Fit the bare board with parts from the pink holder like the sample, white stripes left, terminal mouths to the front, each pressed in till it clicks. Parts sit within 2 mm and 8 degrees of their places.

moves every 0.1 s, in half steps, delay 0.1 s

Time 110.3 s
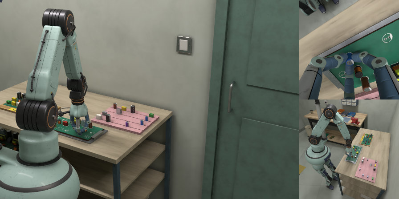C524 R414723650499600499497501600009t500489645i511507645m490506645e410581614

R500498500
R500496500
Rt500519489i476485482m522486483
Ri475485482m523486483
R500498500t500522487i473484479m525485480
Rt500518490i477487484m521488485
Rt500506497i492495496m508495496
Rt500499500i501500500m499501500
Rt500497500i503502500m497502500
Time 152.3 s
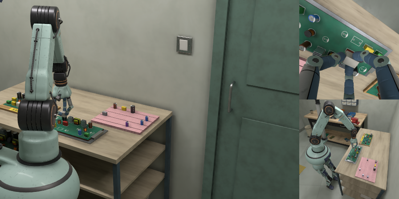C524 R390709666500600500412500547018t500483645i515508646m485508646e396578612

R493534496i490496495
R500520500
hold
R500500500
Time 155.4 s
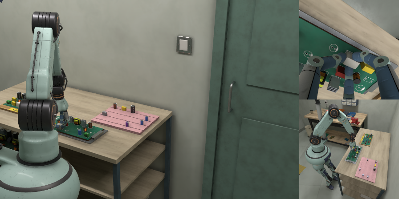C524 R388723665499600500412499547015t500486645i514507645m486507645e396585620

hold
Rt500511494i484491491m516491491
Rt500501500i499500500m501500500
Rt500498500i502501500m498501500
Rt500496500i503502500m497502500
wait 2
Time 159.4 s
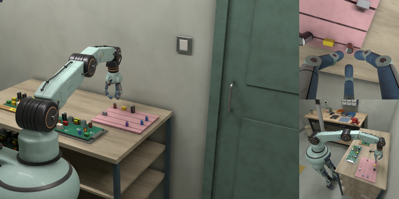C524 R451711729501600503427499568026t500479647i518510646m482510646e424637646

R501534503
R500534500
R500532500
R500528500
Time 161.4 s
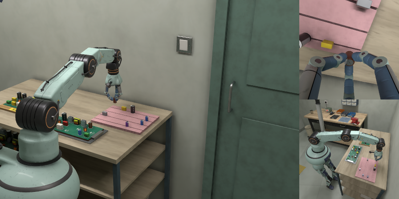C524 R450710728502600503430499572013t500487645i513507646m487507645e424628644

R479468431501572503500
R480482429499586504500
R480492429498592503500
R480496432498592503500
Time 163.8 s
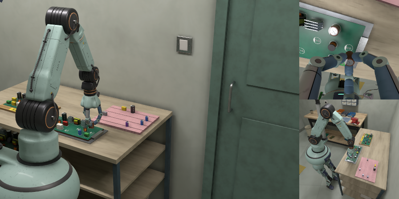C524 R429714655499600497572499431013t500487645i513507645m487507645e415578609

R498522503502490501500
R498524503502492501500
R499518502
R500514500
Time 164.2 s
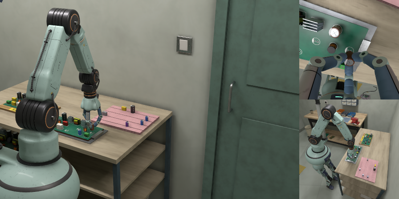C524 R428718655499600498576499435013t500487645i513507645m487507645e416581612

R500510500
R500506500
R500504500t500522487m531485477
R500504500
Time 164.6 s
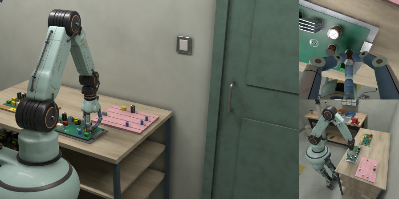C524 R428720655499600498576499435013t500487645i512507645m487507645e416582613

R500506500
hold
hold
R500506500
R500510500
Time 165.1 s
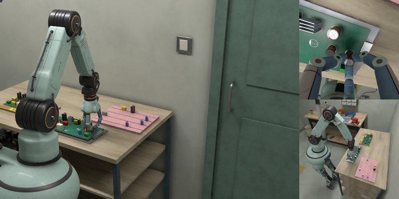C524 R428720655499600498576499435013t500487645i513507645m487508645e416582613

R500516500
R500520500
R500524500
R500524500t500523486i471483478m529483478
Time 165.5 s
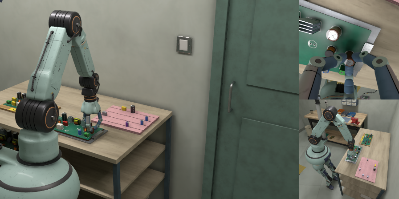C524 R428722655499600498576500435012t500487645i512507645m487507645e416583615

R500524500
R500522500
R500514500
R500506500
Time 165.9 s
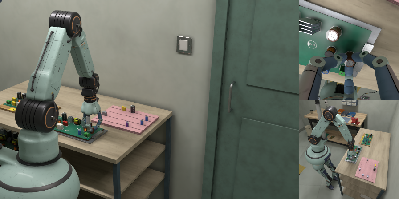C524 R428722655499600499576500435012t500487645i512507645m487507645e416583615

R500502500
R500498500
R500498500
hold
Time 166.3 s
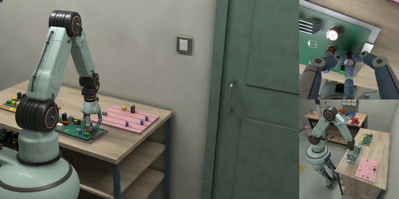C524 R428721655499600498576499435013t500487645i513507645m487507645e416583614

hold
Rt500512494i484491491m516491491
Rt500501500i499500500m501500500
Rt500498500i502501500m498501500
Rt500496500i503502500m497502500
Rt500497499
hold
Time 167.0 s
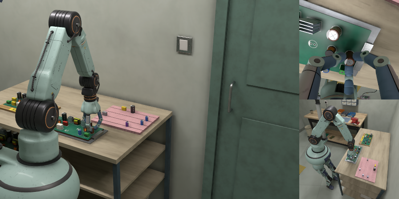C524 R428721655499600498576499435018t500484646i515509646m484509646e416583614

Rt500498500i502501500
Rt500497501m499501500
R500494500t500497501i502501500
R500482500m499501501
R503464499t500501500i498499500m502499500
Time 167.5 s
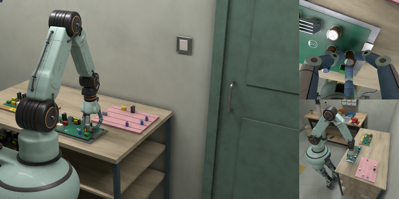C524 R428720655499600498576499435025t500480646i518510646m482510646e416582613

R508448503t500509496i489493495m511494495
R528446512t500504499i496497498m505497498
R561458524t500510496i488493494m513493494
R584476532500502500500t500495502i505503503m495503503
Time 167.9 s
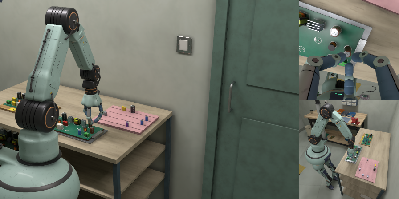C524 R433710657499600498576500435011t500485644i511506643m489506643e417578607

R594488536t500495503
R595494537499502497500t500493503
R594496536
R594498536501502498500
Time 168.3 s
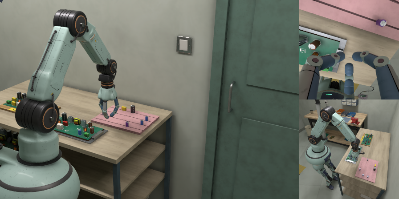C524 R453707665499600498575499434020t500481646i515509646m485509646e426584611

R595500537
R595504537501502498500
R593506538501502498500
R585510535501502498500
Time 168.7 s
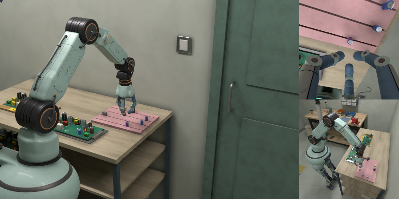C524 R474707673499600498574499433022t500481646i516509646m484509646e436594617

R575514528501502498500
R553516521
R533518512
R516516506
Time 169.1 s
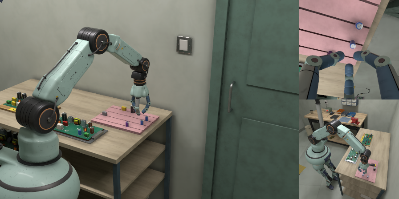C524 R488711679499600499573500432022t500481646i516509646m484509646e443603620

hold
hold
hold
R499514502
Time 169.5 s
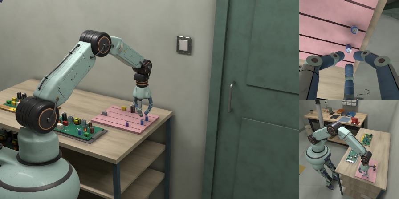C524 R490712679500600499573499432022t500481646i516509646m484509646e444604621

R498526503502500501500
R498532503
R500534500
R500534500
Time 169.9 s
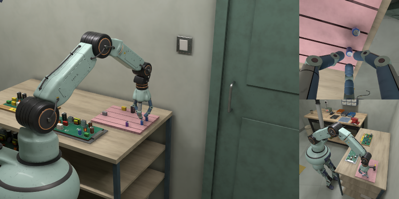C524 R489718680499600500573500432022t500481646i516509646m484509646e445607622

R500528500
R500518500
R500512500t500505500i496498500m504498500
R500506500
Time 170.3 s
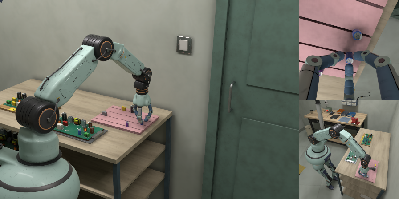C524 R489723680499600500573500432022t500481646i516509646m484509646e446609623

Rt500505500m504498500
Rt500505500i496498500m504498500
Rt500503500i500501500m499500500
Rt500509495i488493493m512493493
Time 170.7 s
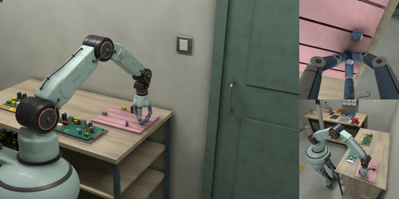C524 R489723680499600500573500432014t500486647i513508647m487508647e446610623

Rt500517489i477486483m523486483
Rt500524484i470482475m531482475
R500498500t500523485
R500486500t500522486i471483477m530484476
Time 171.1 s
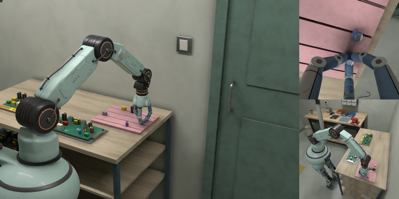C524 R489723680499600500573500432009t500489645i511506645m488506645e446610623

R500470500
R498446499i471484477
R492430497500496500500
R459436492500472500500
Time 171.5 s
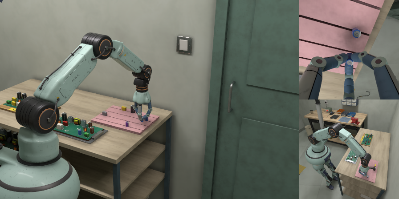C524 R489715680500600500573500432009t500489645i511506645m489506645e443604621

R425450486500446500500
R413468483498426499500
R413484483497414501500
R413494483499408502500
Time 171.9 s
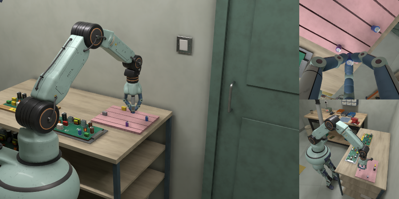C524 R476705677500600500593500462009t500489645i511506645m489506645e435593617

R411498482499406502500
R411500482499408502500
R413500483499408502500
R413500483499408502500
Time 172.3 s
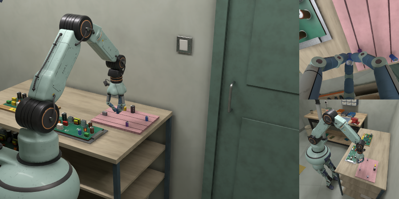C524 R454705673500600500592500540009t500489645i511506645m489506645e423584613

R413500483499408502500
R413500483500408500500
R413500483499408502500
R413500483499408502500m531485476
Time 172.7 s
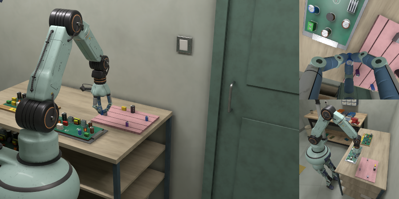C524 R435704669500600500544500590009t500489645i511506645m489506645e415579610

R415502484499408502500
R413502483499408502500
R410504484499408502500
R411508482499410502500
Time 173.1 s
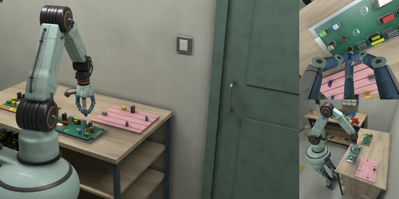C524 R418705665500600499484501599009t500489645i511506645m489507645e408577608

R411512482499416502500
R425526486501442503500
R445540490501470503500
R472540496500488500500
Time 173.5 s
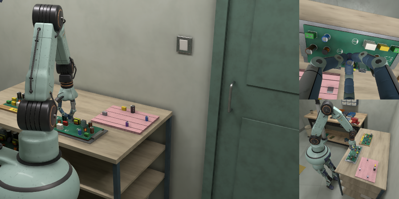C524 R399708661500600499431501573009t500489645i511506645m489507645e401576608

R491534499
R500518500
hold
R500500500
